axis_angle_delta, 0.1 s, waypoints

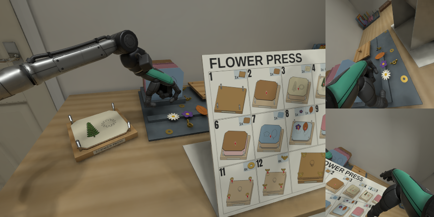R 449 -341 337, 43 0 -90, 90 0 43, 96, tips 15 -12 123, 21 106 124, 4 106 125, -13 107 122, -28 104 102. L 664 -7 73, 0 0 -100, -46 89 0, 32, tips 16 -15 108, 16 -79 109, 6 -44 74, -10 -40 66, -21 -39 60. Base. Head -1 13. Camera 237 -1 320, 86 -1 -52, -1 -100 0

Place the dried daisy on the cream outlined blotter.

right position: 0.1 0.0 0.0
left position: 1.1 -3.6 -0.6; rotation: -0.22 -0.16 0.96 3.1; thumb: 0.0 0.0 0.0; index: 0.0 0.0 0.0; middle: 0.0 0.0 0.0; ring: 0.0 0.0 0.0; little: 0.0 0.0 0.0
base: 0.0 0.0 0.0
